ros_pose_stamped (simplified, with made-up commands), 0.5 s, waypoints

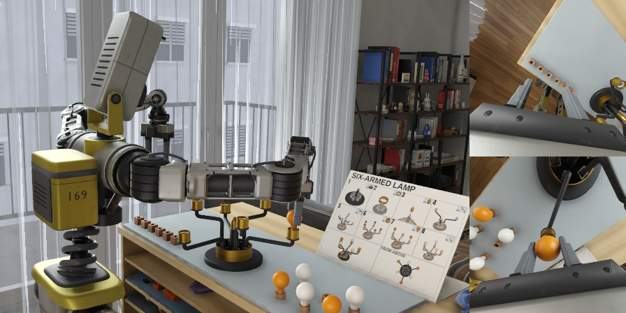R 522 -210 169, -2 2 -100, 45 89 1, 44. L 391 349 268, 0 1 -100, 43 -90 0, 60. Base. Camera -500 -1215 613, 61 77 -18, 79 -62 3
right_pose: {position: {x: 0.5216, y: -0.2101, z: 0.1689}, orientation: {x: -0.230, y: -0.973, z: -0.007, w: 0.011}}
right_gripper: {position: 0.0437}
left_pose: {position: {x: 0.3909, y: 0.3494, z: 0.2678}, orientation: {x: -0.975, y: -0.222, z: -0.001, w: 0.002}}
left_gripper: {position: 0.0601}
base: {forward: 0.0000, left: 0.0000, turn_left: 0.000}

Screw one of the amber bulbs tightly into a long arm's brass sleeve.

right_pose: {position: {x: 0.5216, y: -0.2100, z: 0.1687}, orientation: {x: -0.705, y: -0.710, z: -0.003, w: 0.013}}
right_gripper: {position: 0.0414}
left_pose: {position: {x: 0.3908, y: 0.3494, z: 0.2675}, orientation: {x: -0.975, y: -0.221, z: -0.001, w: 0.002}}
base: {forward: -0.0001, left: 0.0000, turn_left: 0.000}
